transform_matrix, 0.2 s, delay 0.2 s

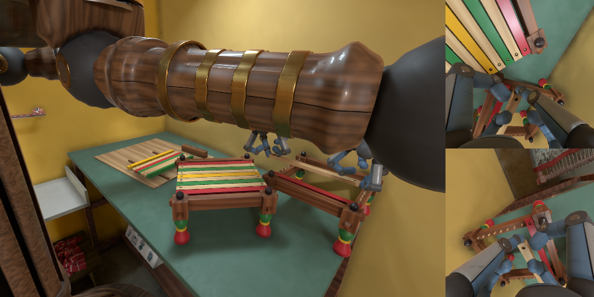R 525 -709 211, 16 -3 -99, -17 98 -6, 15, tips 0 0 179, 34 0 132, 0 34 132, -34 0 132. L 581 -408 211, 23 -3 -97, 54 84 11, 15, tips 0 0 179, 34 0 132, 0 -34 132, -34 0 132. Base. Camera -152 -633 517, 81 47 -37, 51 -86 3
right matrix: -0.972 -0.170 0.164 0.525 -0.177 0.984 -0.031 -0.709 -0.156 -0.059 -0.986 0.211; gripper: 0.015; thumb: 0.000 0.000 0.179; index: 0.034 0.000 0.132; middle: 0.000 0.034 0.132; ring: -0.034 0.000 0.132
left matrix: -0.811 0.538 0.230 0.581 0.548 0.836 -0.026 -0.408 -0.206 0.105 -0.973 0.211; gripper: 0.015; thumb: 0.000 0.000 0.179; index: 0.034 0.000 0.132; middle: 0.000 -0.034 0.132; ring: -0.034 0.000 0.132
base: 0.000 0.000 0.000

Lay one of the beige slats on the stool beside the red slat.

right matrix: -0.978 -0.127 0.163 0.519 -0.135 0.990 -0.036 -0.729 -0.157 -0.057 -0.986 0.173; gripper: 0.000; thumb: 0.000 0.012 0.171; ring: -0.035 0.000 0.132
left matrix: -0.774 0.587 0.236 0.585 0.593 0.804 -0.054 -0.438 -0.221 0.098 -0.970 0.175; gripper: 0.000; thumb: 0.000 -0.012 0.171; index: 0.034 0.000 0.133; middle: 0.000 -0.035 0.132
